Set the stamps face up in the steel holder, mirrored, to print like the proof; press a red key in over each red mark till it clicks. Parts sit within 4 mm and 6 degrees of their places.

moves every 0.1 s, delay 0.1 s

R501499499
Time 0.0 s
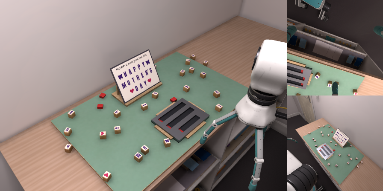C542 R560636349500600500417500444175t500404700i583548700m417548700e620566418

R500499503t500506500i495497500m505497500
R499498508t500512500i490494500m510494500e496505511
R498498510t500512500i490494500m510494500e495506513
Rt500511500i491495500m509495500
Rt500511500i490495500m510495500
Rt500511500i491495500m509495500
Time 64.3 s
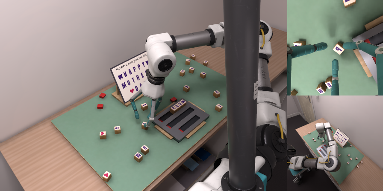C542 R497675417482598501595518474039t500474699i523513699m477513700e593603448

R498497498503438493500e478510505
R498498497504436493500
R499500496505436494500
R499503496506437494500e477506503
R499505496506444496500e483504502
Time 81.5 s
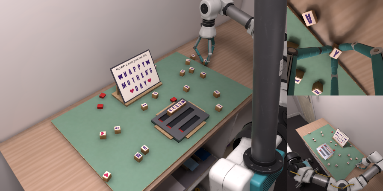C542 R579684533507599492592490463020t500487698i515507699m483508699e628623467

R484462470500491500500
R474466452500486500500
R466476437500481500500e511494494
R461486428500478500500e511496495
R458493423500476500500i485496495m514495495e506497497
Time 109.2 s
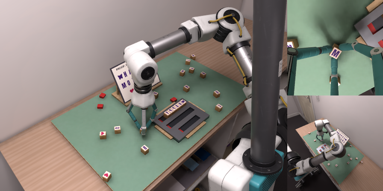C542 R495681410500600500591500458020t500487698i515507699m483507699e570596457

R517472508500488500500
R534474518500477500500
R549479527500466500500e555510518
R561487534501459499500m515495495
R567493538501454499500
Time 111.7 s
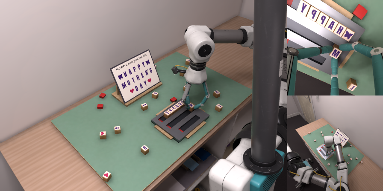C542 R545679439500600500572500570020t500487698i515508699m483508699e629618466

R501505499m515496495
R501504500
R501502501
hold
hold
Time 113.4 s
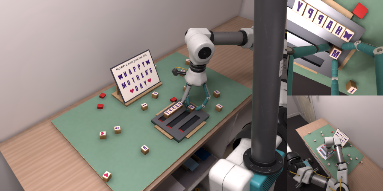C542 R546681440500600500572500570036t500477699i521511699m476513699e630620466

R500497498i501501501
R500493498t500499500i501501501
R500488498
R500484499
R496483501501499499500
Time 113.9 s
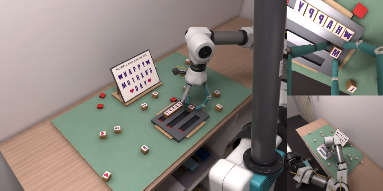C542 R546680440500600500572500570040t500474699i523513700m477513699e629619466

R489484505500497499500
R476487513500495500500e482492503
R460490523500492500500e471490506
R447494532500490500500e460490508
R438496536500489501500e451492507
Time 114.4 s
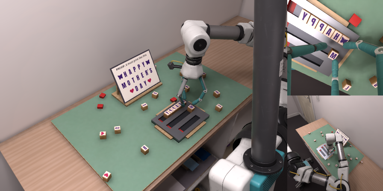C542 R540675443501600500569499573040t500474699i523513700m477513699e624616467

R434500538500488501500e448494506
R434503539500488501500
R442505535501489501500
R454506527501492501500
R469505517501494501500
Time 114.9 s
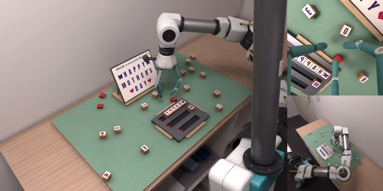C542 R516675458501600499557500582040t500474699i523513700m477513699e603613469

R483503509
hold
hold
hold
hold
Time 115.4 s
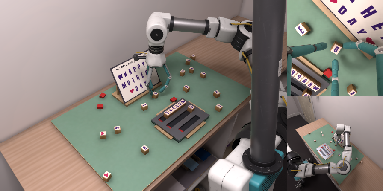C542 R508677463500600500552500585040t500474699i523513700m477513699e597614469

R501506498t500501500i498499500m501499500
R501513498500501500500t500504499i494497498m505497498
R501517498t500501500i499499500m501499500
R501517498t500503500i496498499m504498500
R500511498t500499501i502501501m498501501
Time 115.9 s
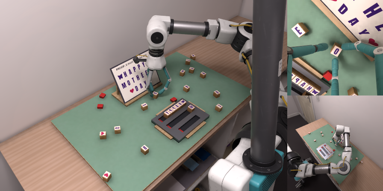C542 R508681463500600500553500585034t500476699i520511699m480512699e597615470

hold
hold
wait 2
Rt500503500i497499500m502499500
Rt500505500i495497500m507496500
Rt500505500m508495500
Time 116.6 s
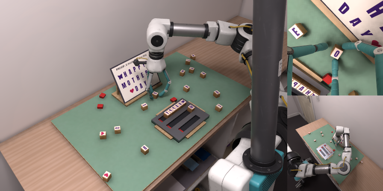C542 R508683463500600500553500585035t500476700i520512700m479512699e597617470

Rt500505500i496497500m504498500
Rt500505500i499500500m499501500
Rt500503499i493497498m505498498
Rt500506497i488494496m511494496
Rt500508497i485492495m516492495
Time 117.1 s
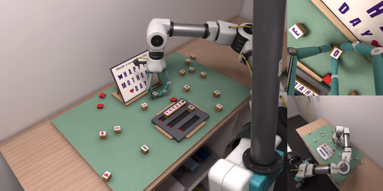C542 R508683463500600500553500585023t500485699i517509700m483509700e597617470

Ri486494495
hold
Rt500505498i485495495
R500496498
R500493499
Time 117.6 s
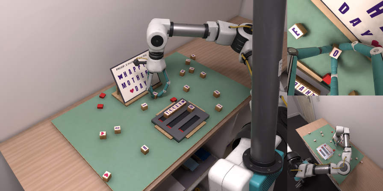C542 R508683463500600500553500585019t500487698i516507699m484507699e597617470

R500487499
R501482498
R507475493500501500500e506489497
R515471486500503500500
R529473475500506500500
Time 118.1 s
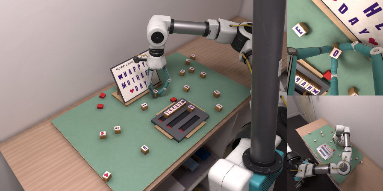C542 R509679463500600500553500585019t500487698i516507699m484507699e597615470

R543479465501509500500
R552487457500511500500
R558493453500512500500e548502495
R559500452500512500500
R557505453500512499500m515495495
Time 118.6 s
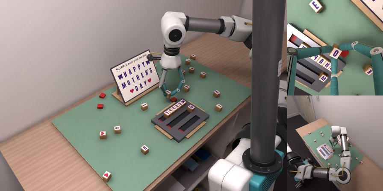C542 R524671451499600501562500578019t500487698i516507699m484507699e610612468

R547508460500510499500
R535509471499508499500
R521507482
hold
R504501495
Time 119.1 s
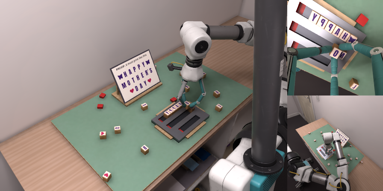C542 R541674437499600501572500570019t500487698i516507699m484507699e624615466

hold
hold
hold
R499504498502500497500t500504499i484496495m516495495
R498508498504501496500
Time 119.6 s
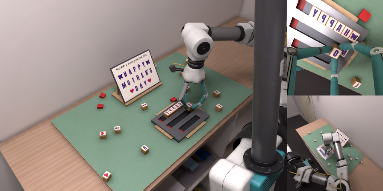C542 R542675436500600500572500569019t500487698i516507699m484507699e624615466

R498512498504501496500
R499512498m516496495e494500500
R500511498e501501500
R500509498e503503500
R501507499
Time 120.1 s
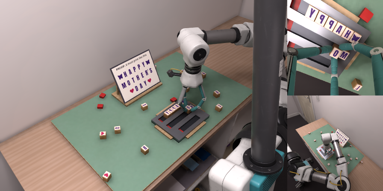C542 R542679436504600504573495569019t500487698i516507699m484507699e621614467

R501506500
hold
R502501500
R501500500
hold
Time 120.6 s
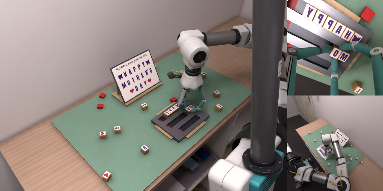C542 R543681436504600504573495569019t500487698i516507699m484507699e622615467

hold
Rt500503499i488497496m512497496
Rt500501500i496499499m504499499
Rt500499500i501500500m499500500
Rt500499500i501501500m499501500
Rt500498500i501501500m499501500
Rt500498500i502502500m499502500
Rt500494500i504503500m496504500
Rt500492501i505504500m495504500
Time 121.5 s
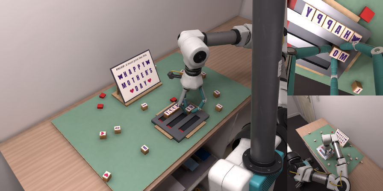C542 R543681436504600504573495569025t500484698i518508699m482508699e622616467

Rt500493501m497503500
Rt500495501i501502500m499502500
R500498498i501502500
R500495498
R500491498
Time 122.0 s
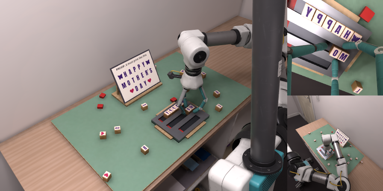C542 R543681436504600504573495568039t500474699i522512699m478513699e622616467

R500486498
R500483500500501500500
R501483508500507500500
R502485519500515500500
R504488538500530500500
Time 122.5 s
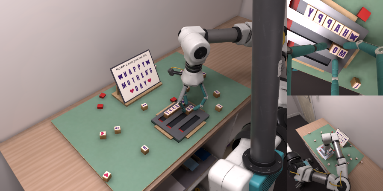C542 R543677437504600504574495567040t500474699i523513699m478513699e622614467

R507492556500544500500e524508496
R509495570500555501500e525510495
R511497577500560501500e523509495
R511498580500563501500
R511499581501564501500
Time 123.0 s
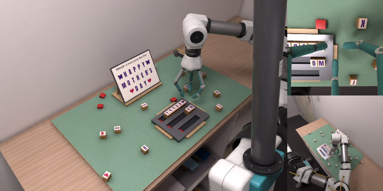C542 R545674457504600500598496518040t500474699i523513699m478513699e629617465

R511499581501564501500
R511499581502564500500
R511499581502564500500e494500502
R511499581502564500500e489497503
R511499581503564500500
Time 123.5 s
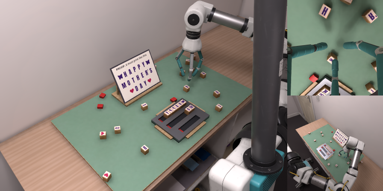C542 R549674489502600497578496437040t500474699i523513699m478513699e631619465

R511498580503564500500
R511501579503563500500
R510503575503560500500
R508505561502550500500
R506506545502537500500
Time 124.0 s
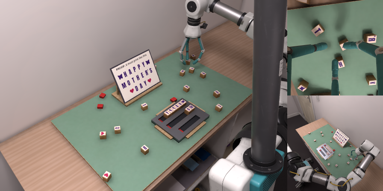C542 R554675521500600498504498400040t500474699i523513699m478513699e623618467

R503504526502523499500
hold
hold
R500499500501501500500
hold
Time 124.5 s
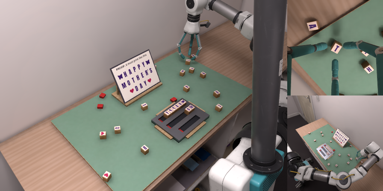C542 R555677533500600499470499405040t500474699i523513699m478513699e616618469

hold
hold
hold
R500498498
hold
R500497497
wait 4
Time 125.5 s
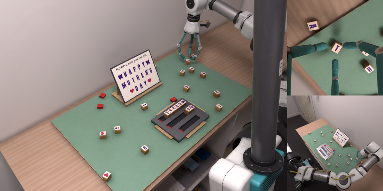C542 R555676533500600499470500405040t500474699i523513699m478513699e617618469

R501506498
R502513498
R502518498501500501500
R501517498
R500511498
hold
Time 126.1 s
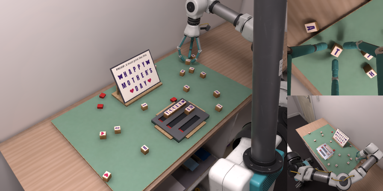C542 R556681533500600500470500404040t500474699i523513699m478513699e619620469

hold
hold
hold
Rt500502500i498499500m502499500
Rt500508500i493496500m507496500
Rt500503500i498499500m501499500
